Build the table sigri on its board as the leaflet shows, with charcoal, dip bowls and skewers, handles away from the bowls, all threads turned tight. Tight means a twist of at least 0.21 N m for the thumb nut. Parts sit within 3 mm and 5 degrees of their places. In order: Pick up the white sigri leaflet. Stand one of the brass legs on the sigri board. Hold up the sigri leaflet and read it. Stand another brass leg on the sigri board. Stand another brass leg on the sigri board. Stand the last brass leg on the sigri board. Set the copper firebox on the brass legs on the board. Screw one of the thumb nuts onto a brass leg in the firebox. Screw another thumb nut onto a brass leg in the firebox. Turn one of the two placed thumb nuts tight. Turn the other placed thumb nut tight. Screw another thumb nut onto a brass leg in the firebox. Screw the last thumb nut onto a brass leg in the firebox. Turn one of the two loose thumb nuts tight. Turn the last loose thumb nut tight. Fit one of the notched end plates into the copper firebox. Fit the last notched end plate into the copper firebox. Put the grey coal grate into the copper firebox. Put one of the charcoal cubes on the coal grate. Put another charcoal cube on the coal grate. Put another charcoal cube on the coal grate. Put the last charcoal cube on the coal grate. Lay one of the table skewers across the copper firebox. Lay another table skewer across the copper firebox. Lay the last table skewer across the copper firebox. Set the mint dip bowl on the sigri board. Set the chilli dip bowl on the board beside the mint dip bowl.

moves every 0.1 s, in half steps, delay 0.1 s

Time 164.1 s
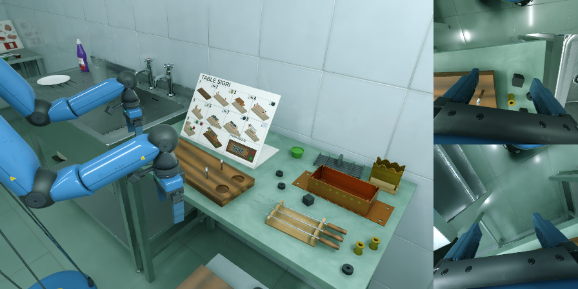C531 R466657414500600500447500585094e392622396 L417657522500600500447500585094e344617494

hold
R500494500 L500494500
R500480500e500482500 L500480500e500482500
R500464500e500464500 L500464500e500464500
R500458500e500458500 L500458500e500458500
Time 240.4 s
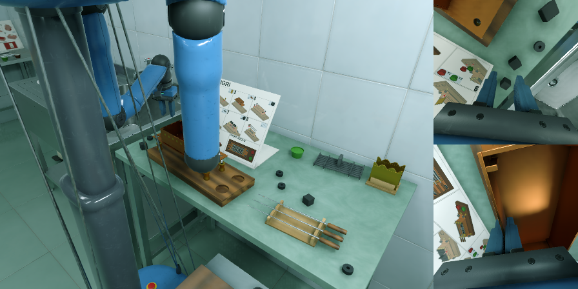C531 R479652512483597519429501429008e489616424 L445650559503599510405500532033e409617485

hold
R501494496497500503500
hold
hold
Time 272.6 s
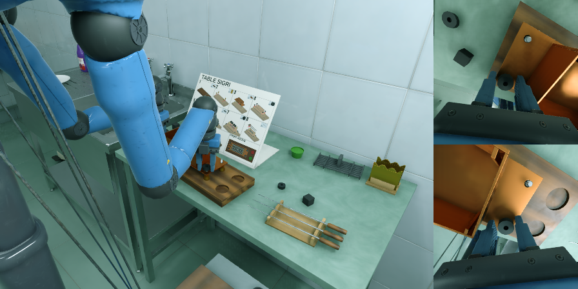C531 R490661471500600500599500485035e463615396 L440661521500600500586500450035e388612462

R500500498500494500500 L500500500500492500500
R502500499500456500500 L500500500500456500500
R502500500500414500500 L500498498500418500500
R500500500500398500500 L500498498500402500500
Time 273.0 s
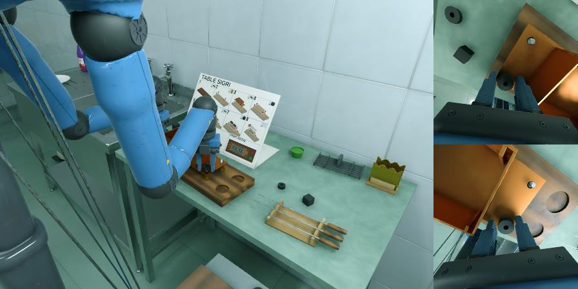C531 R490661470500600500600500500035e463615396 L440661521500600500593500463035e388612462

R498498500500396500500 L498500500500398500500
R500498500500396500500 L498500500500398500500
R500500500500394500500 L500500500500398500500
R500500500500394500500 L500500500500398500500
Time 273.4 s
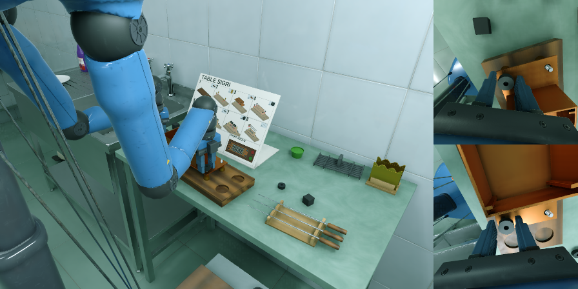C531 R490661470500600500570500572035e463615396 L440661521500600500592500539035e388612461

R500500500500396500500 L500498500500398500500
R500500500500396500500 L500498500500398500500
R500500500500394500500 L500500500500398500500
R500498500500394500500 L500500500500398500500
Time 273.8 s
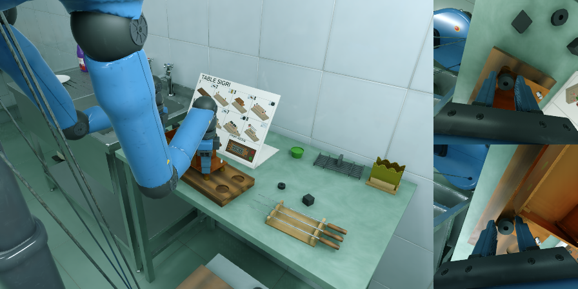C531 R490661470500600500496500600035e463615396 L440661521500600500537500593035e388612462

R500498500500396500500 L500500500500398500500
R500500500500396500500 L500500500500398500500
R500500500500394500500 L500500498500398500500
R499500498500394500500 L500498498500398500500
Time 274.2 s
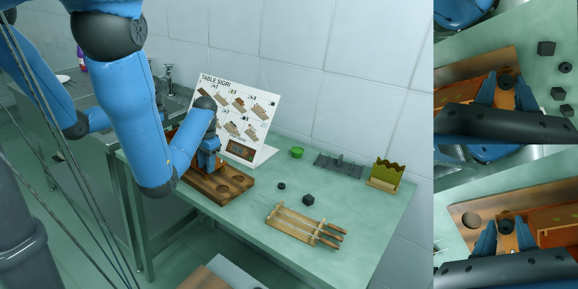C531 R490661471500600500424500566035e463615396 L440661521500600500460500592035e388612462

R499498498500396500500 L498498500500398500500
R500498500498396500500 L498500500500398500500
R500500500498396500500 L500500500500398500500
R500500500500394500500 L500500500500398500500
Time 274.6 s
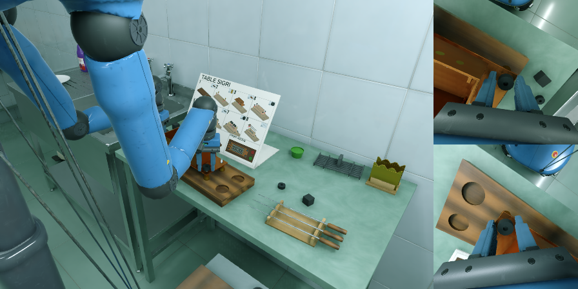C531 R490661470500600500400500490035e463615396 L440661521500600500407500536035e388612461

R500500500500394500500 L500500500500398500500
R500500500500396500500 L500500500500398498500
R500500500500396500500 L500498500500398498500
R500498500500394500500 L500498500500398500500
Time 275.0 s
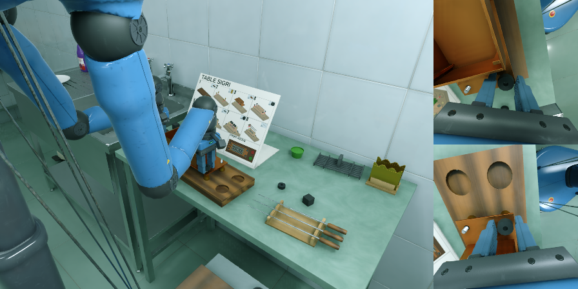C531 R490661470500600500439500421035e463615396 L440661521500600500409500459035e388612461

R500498500500394500500 L500500500500398500500
R500500500500396500500 L500500500500398500500
R500500500500396500500 L500500500500398500500
R500500500500394500500 L500498500500398500500
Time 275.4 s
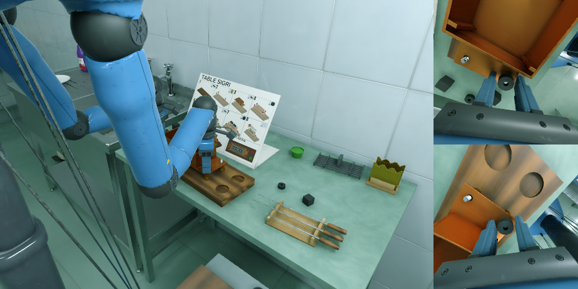C531 R490661471500600500515500401035e463615396 L440661521500600500465500406035e388612461

R500500500500402500500 L500498498500404500500
R498498500500440500500 L500500498500442500500
R498498500500480500500 L498500500500482500500
R500500498
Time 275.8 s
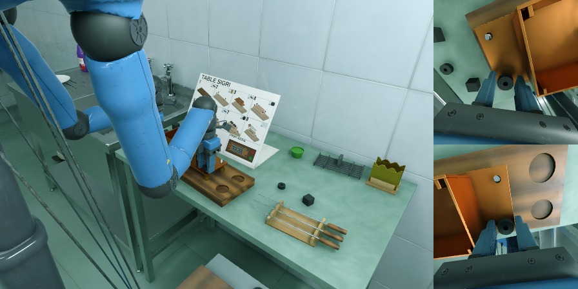C531 R490661471500600500573500432035e463615396 L440661521500600500528500404035e388612462

R500500498500500500480 L500500500500500500480
hold
hold
hold
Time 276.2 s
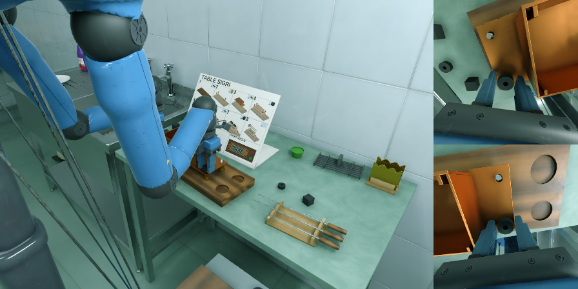C531 R490661470500600500574500433035e463615396 L440661521500600500529500404035e388612462

hold
hold
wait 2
R500500500500546500500 L500498500500544500500
R500500500500592500500 L500498500500588500500
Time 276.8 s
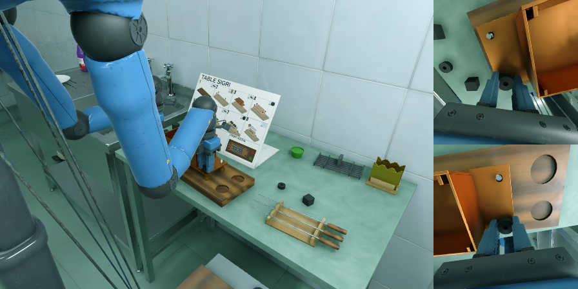C531 R490661470500600500574500433026e463615396 L440661521500600500529500404027e388612462

R500500500502604500500 L500498500500602500500
R500500500502604500500 L500498500500602500500
R500500498500606500500 L500498500500602500500
R500500498500606500500 L500498500500602500500
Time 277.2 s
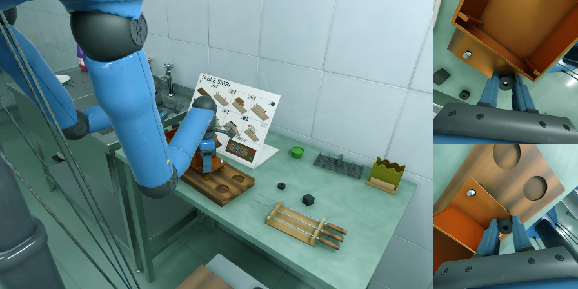C531 R490661471500600500509500400026e463615396 L440661521500600500458500409027e388612462

R500500498500604500500 L500498500500602500500
R500500498500604498500 L500498500500602500500
R500500498500606498500 L500498500500602500500
R500500498500606500500 L500498500500602500500
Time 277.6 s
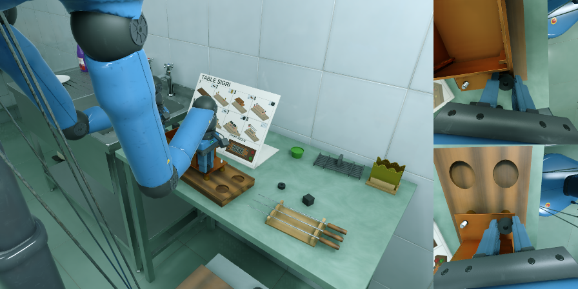C531 R490661471500600500434500425026e463615396 L440661521500600500406500466027e388612461

R501500496500606500500 L500498500500602500500
R501500496500604498500 L500498500500602500500
R499500496500604500500 L500498500500602500500
R499500496500606500500 L500498500500602500500
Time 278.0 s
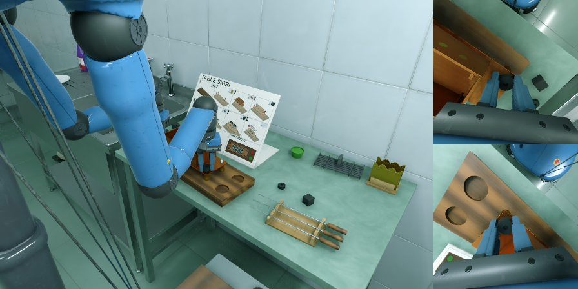C531 R490661471500600500400500497026e463615396 L440661521500600500410500543027e388612461

R499500496500606500500 L500498500500602500500
R499500498500604500500 L500498500500602500500
R499500498500606500500 L500498500500602500500
R497500497500606500500 L500498500500602500500
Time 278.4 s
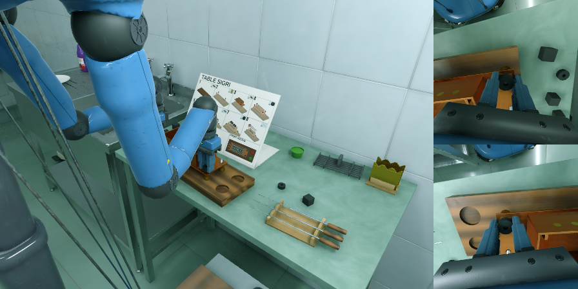C531 R490661471500600500429500571026e463615396 L440661521500600500467500594027e387612461

R497500497500604500500 L500498500500602500500
R497500497500604500500 L500498500500602500500
R497500497500606500500 L500498500500602500500
R496500499500606500500 L500498500500604500500
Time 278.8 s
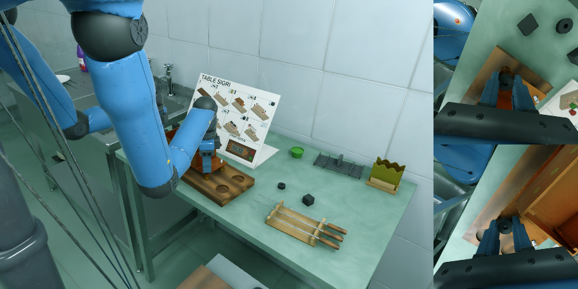C531 R490661471500600500503500600026e463615396 L440661521500600500543500590027e388612461

R496500499500604500500 L500498500500602500500
R498500500500604500500 L500498500500602500500
R498500500500604500500 L500498500500602500500
R498500500500606500500 L500498500502602500500
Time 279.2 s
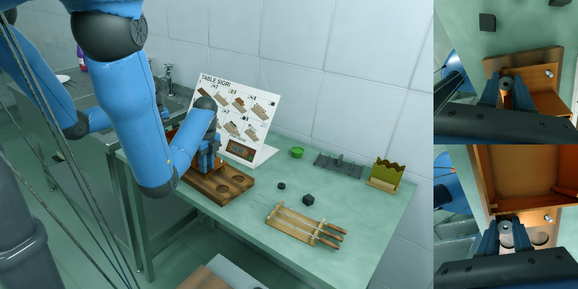C531 R490661470500600500574500567026e463615396 L440661521500600499595500532027e388612462

R498500500500606500500 L500498500502602500500
R498500500500598498510 L500498500500596500510
R498500500500560498509 L500498500500558500508
R500500500500520500500 L500498500500520500500
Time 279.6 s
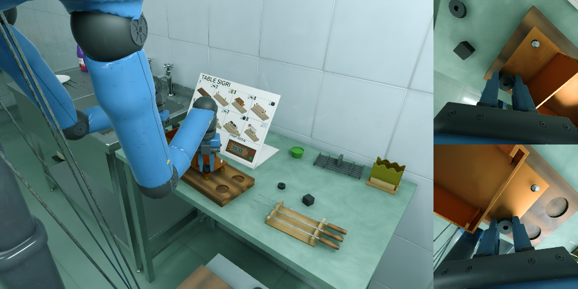C531 R490661470500600500600500494026e463615396 L440661521500600499591500457027e388612462

hold
R500498500500492500500 L499500498500492500500
R500498500500454500500 L499500498500454500500
R500500500500414500500 L500500500500416500500
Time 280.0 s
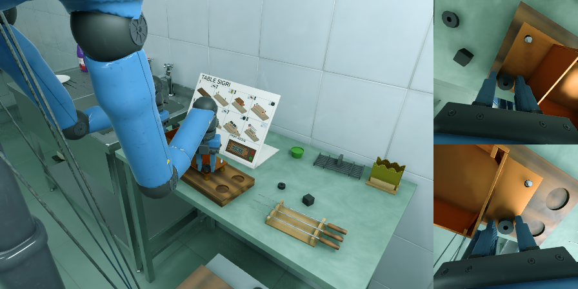C531 R490661470500600500599500487035e463615396 L440661521500600500588500452035e388612462

R500500500500398500500 L500500500500402500500
R500500500500396500500 L500500500500400500500
R500498500500394500500 L500500500500398500500
R500498500500396500500 L500500500500398500500
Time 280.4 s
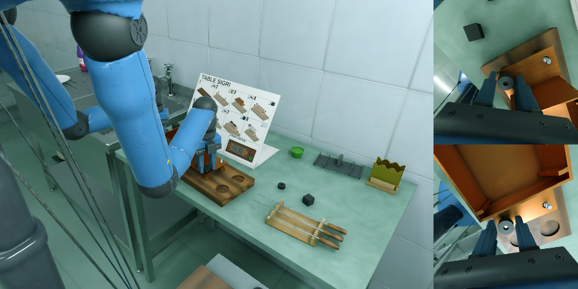C531 R490661470500600500583500556035e463615396 L440661521500600500598500520035e388612461

R498500500500396500500 L500500500500398500500
R498500500500394500500 L499500498500398500500
R500500500500394500500 L499498498500398500500
R500500500500396500500 L500498500500398500500
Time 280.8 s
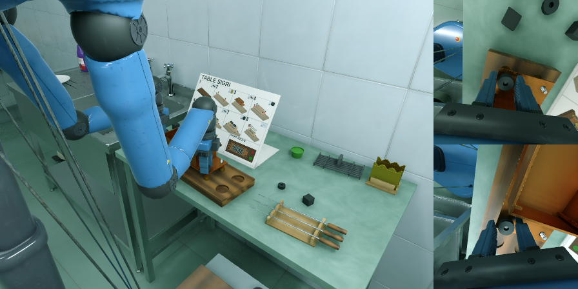C531 R490661470500600500516500599035e463615396 L440661521500600500555500584035e387612461

R500500498500396500500 L500500500500398500500
R500498500500394500500 L500500500500398500500
R500498500500394500500 L500500500500398500500
R500500500498396500500 L500500500500398500500
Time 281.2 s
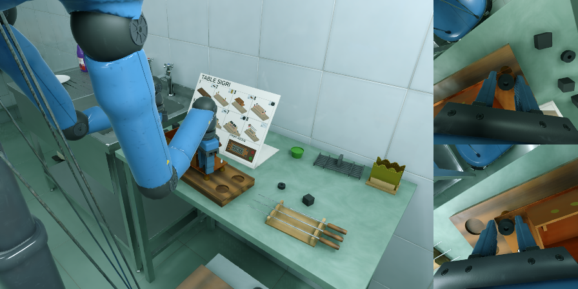C531 R490661470500600500439500579035e463615396 L440661521500600500479500598035e387612461

R500500500498396500500 L500498500500398500500
R500498500500394500500 L500498500500398500500
R500500500500394500500 L500500500500398498500
R500500500500396500500 L500500500500398498500
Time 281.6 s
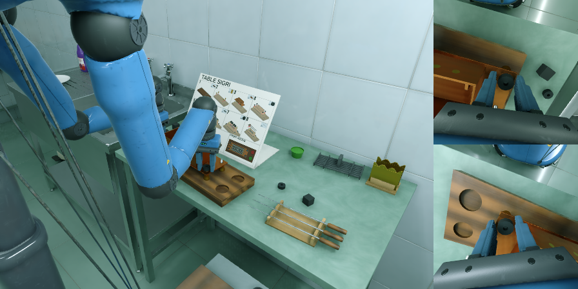C531 R490661471500600500401500510035e463615396 L440661521500600500416500554035e388612461

R500498500500396500500 L498500500500398500500
R500498500500394500500 L500500500500398500500
R500500500500396500500 L500498498500398500500
R500500498500396500500 L500498500500398498500
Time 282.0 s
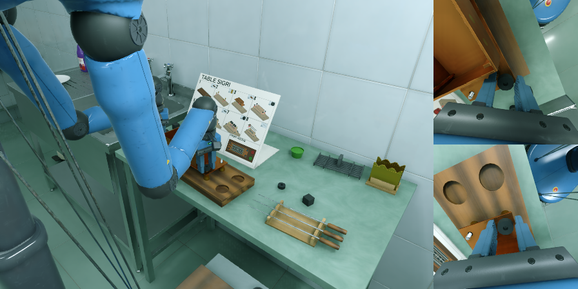C531 R490661471500600500424500434035e463615396 L440661521500600500402500478035e388612461

R500500498500394500500 L500500500500398498500
R498500500500396500500 L498500500498398500500
R500500500500396500500 L500500500500398500500
R500498500500394500500 L500500500500398500500
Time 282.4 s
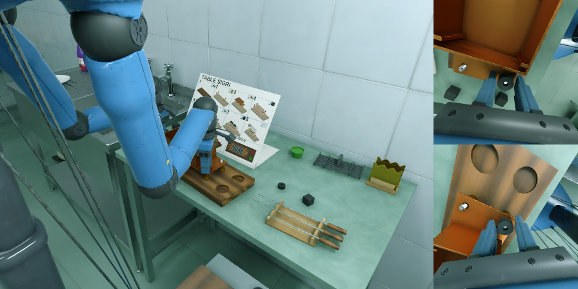C531 R490661470500600500495500400035e463615396 L440661521500600500447500415035e388612461

R500498500500394500500 L500500498500398500500
R500500500500402498500 L500498500500406500500
R500500500500440498500 L500498500500442500500
R498500500500480500500
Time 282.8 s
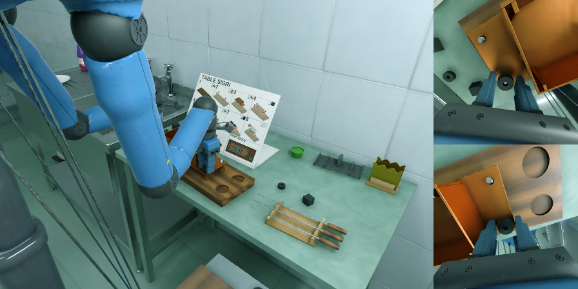C531 R490661470500600500568500426035e463615396 L440661521500600500521500402035e388612462

hold
R500500500500502500480 L500500500500500500480
hold
R500498500500500500500
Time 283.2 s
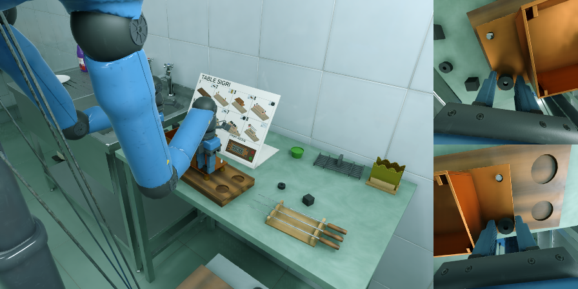C531 R490661470500600500574500433035e463615396 L440661521500600500529500404035e388612462

hold
hold
hold
hold
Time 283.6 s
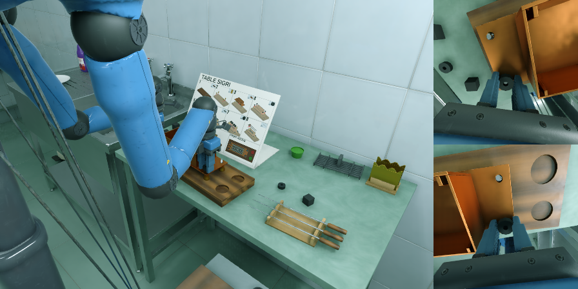C531 R490661470500600500574500433027e463615396 L440661521500600500529500404027e388612462

hold
R500500500500546500500 L500500500500544500500
R500500500500590500500 L500500500500588500500
R500500500500604500500 L500500500500600500500
R500500500500606500500 L500500500500602500500
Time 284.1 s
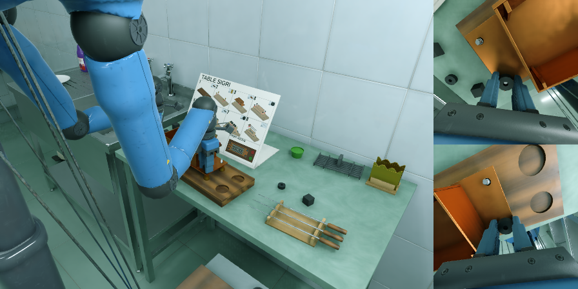C531 R490661471500600500547500412027e463615396 L440661521500600500496500400026e388612462

R500500498500604500500 L500500500500602500500
R500500498500604500500 L500500500500602500500
R500500498500606500500 L500500500500602500500
R500500498500606500500 L500500500500602500500
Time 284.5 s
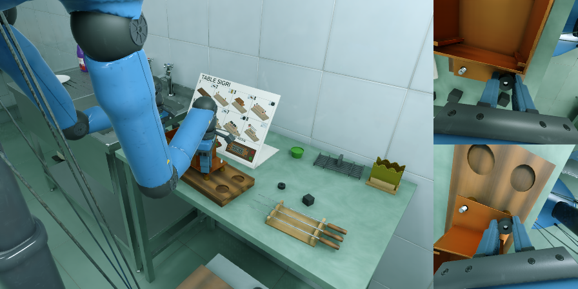C531 R490661471500600500468500405027e463615396 L440661521500600500426500432026e388612461

R500500498500606500500 L500500500500602500500
R500500498500604500500 L500500500500602500500
R500500498500604500500 L500500500500602500500
R499500498500606500500 L500500500500602500500
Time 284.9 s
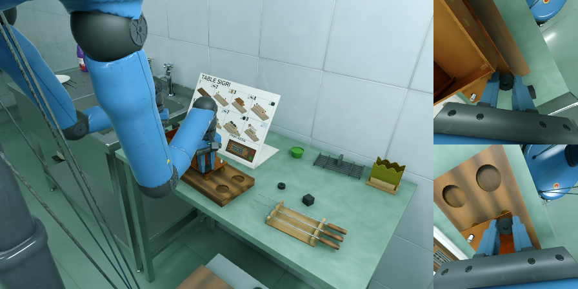C531 R490661471500600500409500458027e463615396 L440661521500600500400500504026e388612461

R499500498500606500500 L500500500500602500500
R499500498500604500500 L500500500500602500500
R499500498500604500500 L500500500500602500500
R499500498500606500500 L500500500500604500500
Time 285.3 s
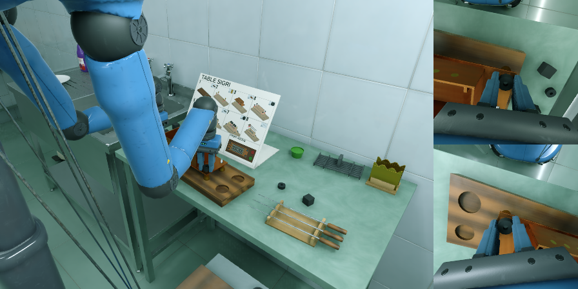C531 R490661471500600500407500537027e463615396 L440661521500600500433500574026e387612461

R499500498500606500500 L500500500502604500500
R499500498500604500500 L500500500502602500500
R499500498500606500500 L500500500500602500500
R499500498500606500500 L500500500500602500500
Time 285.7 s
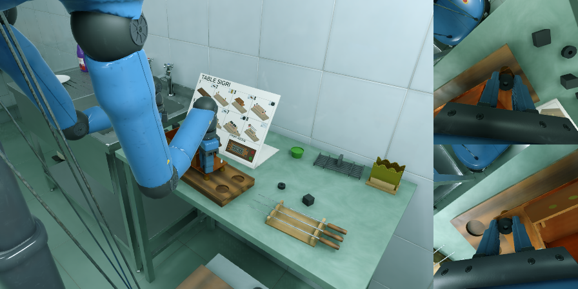C531 R490661471500600500463500593027e463615396 L440662521500600500506500600026e387612461

R499500498500604500500 L500500500502602500500
R498500500500604500500 L500500498502602500500
R498500500500606500500 L500500498500602500500
R498500500500606500500 L500500498500602500500
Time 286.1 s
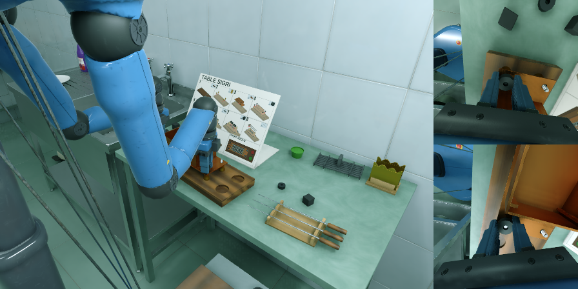C531 R490661471500600500542500591027e463615396 L440662521500600500575500566026e388612461

R498500500500604500500 L500500498500602500500
R498500500500604500500 L500500498500602500500
R498500500500606500500 L500500498500602500500
R498500500500598500510 L500500498500596500510
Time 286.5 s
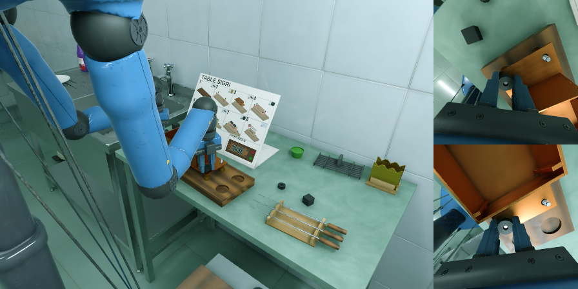C531 R490661470500600500595500532027e463615396 L440662521500600500600500494026e388612462

R498500500500560500509 L500498498500558500509
L500498498500520500500
R500500500500502500500
hold
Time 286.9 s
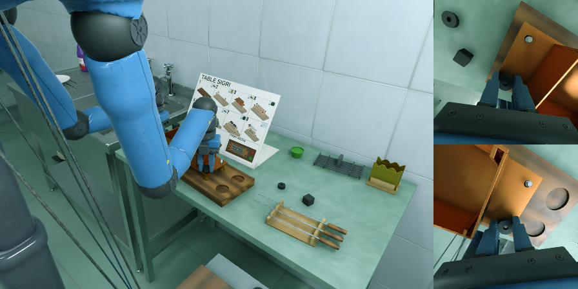C531 R490661470500600500599500485032e463615396 L440662521500600500586500449026e388612461

hold
R500498500500492500500 L500500500500492500500
R500500500500454500500 L500500502500456500500
R500500500500414500500 L500500502500416500500
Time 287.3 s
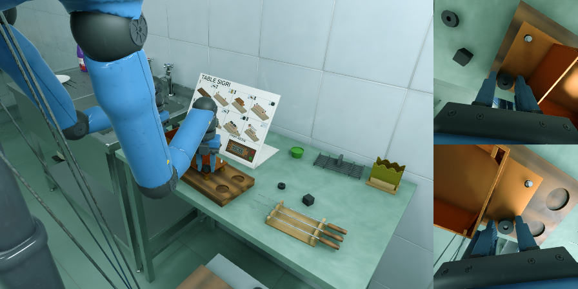C531 R490661470500600500599500487036e463615396 L440661521500600500587500452035e388612461

R500500500500398500500 L498500500500400498500
R500498500500396500500 L499500498500398498500
R499498498500396500500 L500500498500398500500
R498500500500396500500 L500498500500398500500
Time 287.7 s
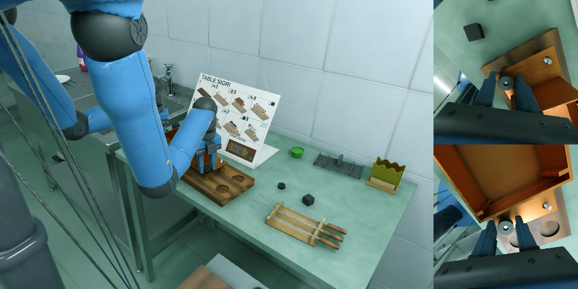C531 R490661471500600500583500557036e463615396 L440662521500600500598500520035e387612461

R500500500500394500500 L500498500500398500500
R500500500500394500500 L500500500500398500500
R500500500500396500500 L500500500500398500500
R500500500498396500500 L500500500500398500500
